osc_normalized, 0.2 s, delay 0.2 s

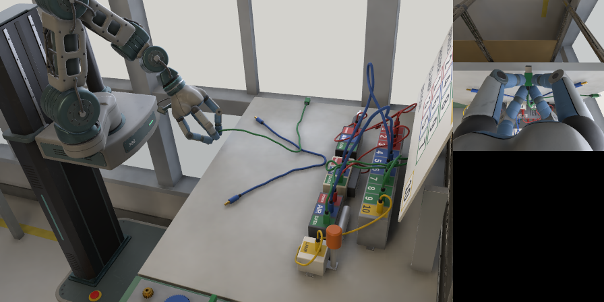R 412 50 909, 55 0 -84, 59 71 39, 13, tips 0 -19 157, 19 0 157, 0 12 156, -13 0 156. Base. Camera 938 -900 1634, -37 72 -59, 92 38 -12

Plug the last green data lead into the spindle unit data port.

[-0.053, -0.029, -0.136, 0.005, 0.018, 0.000, 0.99, 0.000, 0.000, 0.000, 0.000, 0.000, 0.000, 0.000, 0.000, 0.000, 0.000, 0.000, 0.000, 0.000, 0.000, 0.000]
